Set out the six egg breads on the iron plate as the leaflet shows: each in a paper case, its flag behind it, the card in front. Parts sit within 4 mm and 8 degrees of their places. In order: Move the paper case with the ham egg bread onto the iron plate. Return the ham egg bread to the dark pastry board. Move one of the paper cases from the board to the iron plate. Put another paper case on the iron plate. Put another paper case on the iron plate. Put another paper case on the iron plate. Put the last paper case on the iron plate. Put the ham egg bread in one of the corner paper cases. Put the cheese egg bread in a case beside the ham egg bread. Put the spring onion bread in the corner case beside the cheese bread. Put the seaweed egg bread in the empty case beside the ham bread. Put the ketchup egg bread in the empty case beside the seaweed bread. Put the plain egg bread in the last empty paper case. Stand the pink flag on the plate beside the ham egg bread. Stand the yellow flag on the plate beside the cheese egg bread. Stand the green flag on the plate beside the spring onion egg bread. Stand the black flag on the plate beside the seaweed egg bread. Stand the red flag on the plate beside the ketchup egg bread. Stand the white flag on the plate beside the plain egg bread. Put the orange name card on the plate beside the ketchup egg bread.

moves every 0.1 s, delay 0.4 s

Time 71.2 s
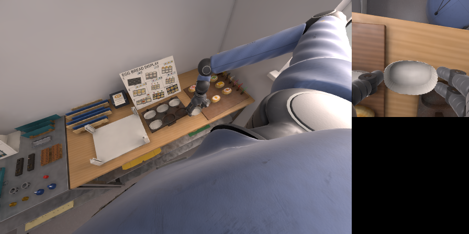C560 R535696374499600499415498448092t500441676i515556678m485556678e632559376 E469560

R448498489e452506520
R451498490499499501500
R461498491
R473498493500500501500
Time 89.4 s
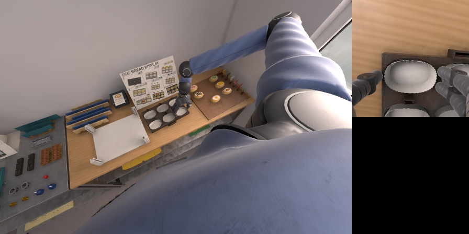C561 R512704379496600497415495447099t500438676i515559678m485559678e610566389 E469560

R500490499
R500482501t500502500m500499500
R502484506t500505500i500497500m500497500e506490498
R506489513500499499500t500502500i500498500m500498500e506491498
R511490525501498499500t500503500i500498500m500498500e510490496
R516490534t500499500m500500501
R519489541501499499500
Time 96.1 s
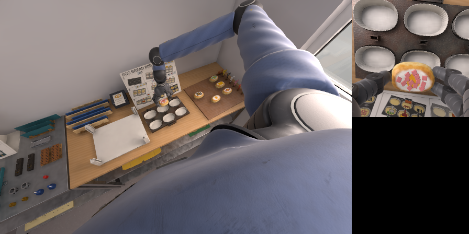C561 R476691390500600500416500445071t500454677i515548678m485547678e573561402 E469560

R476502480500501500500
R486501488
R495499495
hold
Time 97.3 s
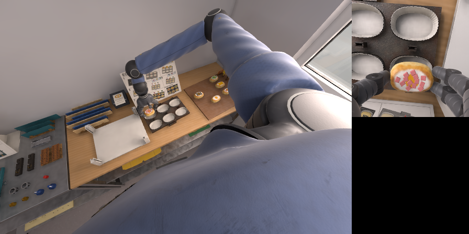C561 R451695371500600500415500447071t500454677i515548678m485547678e546568403 E469560

Rt500494500i500504500m500505500
Rt500491499i500506500m500507500
Rt500493499i500505500m500506500
Rt500495500i500504500
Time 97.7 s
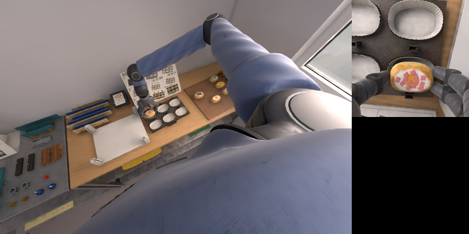C561 R451701371500600500415500447071t500454677i515548678m485547678e545572402 E469560

Rt500498500i500502500
hold
hold
hold
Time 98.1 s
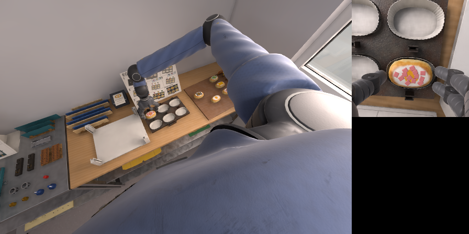C561 R451701371500600500415500447085t500445677i515553678m485553678e545573402 E469560

hold
R500490498e501493501
R501482499t500497500i500503500m500504500e503488502
R506483502500501500500
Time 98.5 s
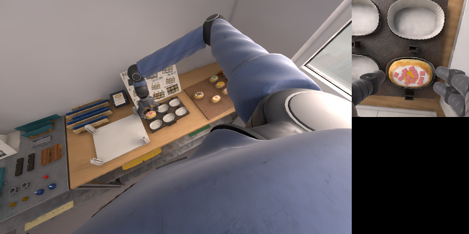C561 R451701371500600500415500447088t500443677i515555678m485554678e545573402 E469560

R513489505
R525490511
R535490517
R542492520500501500500e547489498
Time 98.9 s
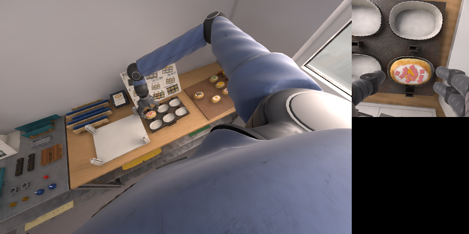C561 R452698372500600500415500447089t500443677i515555678m485555678e546570403 E469560

R544494522e547489496
R545496522500501500500e550493493
R546497522e551494491
R547497523500501499500e549493490
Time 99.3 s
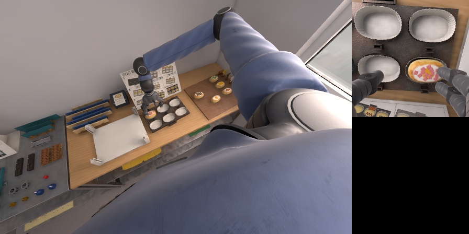C561 R462694377500600500415500448094t500441677i515557678m485558678e558566403 E469560

R547498523e547495488
R546497523500501500500e546494486
R545497522
R546497522501501500500
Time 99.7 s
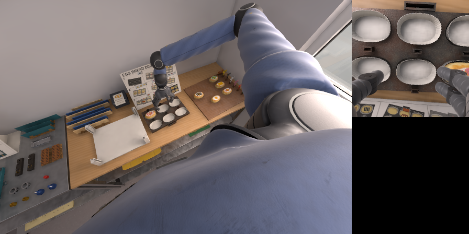C561 R481693387499600500414500449094t500441677i515557678m485558678e579562400 E469560

R547497523501502499500
R546498522e536494483
R545498522500501500500e535493482
R545497523500501500500e534496481
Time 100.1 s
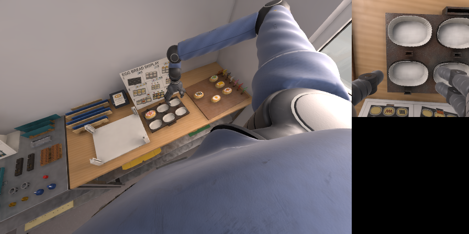C561 R502691398499600500413499450094t500441677i515557678m485558678e600559394 E469560

R546497522e532496481
R546497523501501499500e528497482
R546497522e527496482
R547499522500501500500e524497483
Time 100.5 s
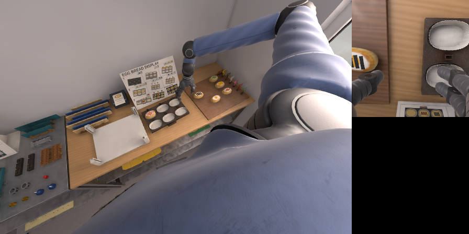C561 R522691409500600500412500452094t500441677i515557678m485558678e617557387 E469560

R547499523500501500500
R546499523
R545499522501501500500
R546500522501502500500
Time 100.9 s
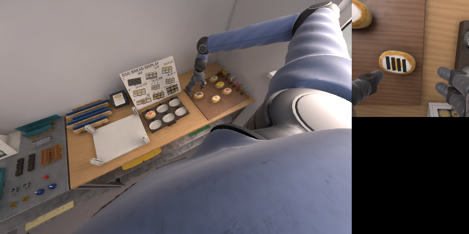C561 R542691420500600500412500453094t500441677i515557678m485558678e630555378 E469560

R546500523
R545499523500501499500e508498492
R546499523e506498494
R545500522501501499500e505500495
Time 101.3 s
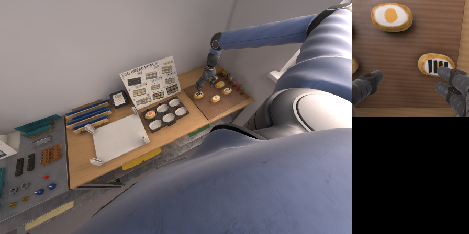C561 R563691431499600500411499454094t500441677i515557678m485558678e639554371 E469560

R541500519501501499500e503502497
R533498515
R522498510501501500500
R511498504
